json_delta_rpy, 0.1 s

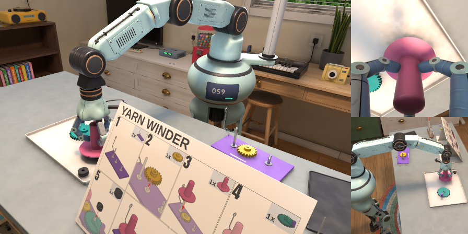R 556 -410 56, 1 0 -100, 96 -29 1, 33, tips 0 -25 132, 21 12 132, -21 12 132. Base. Camera 1210 -110 515, -88 -8 -47, -11 99 4

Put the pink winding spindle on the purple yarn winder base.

{"arm": {"position": {"x": 0.0, "y": 0.0, "z": 1.6}, "grip": 0.13, "index": {"index_x": -1.3, "index_y": -0.6, "index_z": -1.0}, "middle": {"middle_x": 1.7, "middle_y": -1.3, "middle_z": -0.8}}}
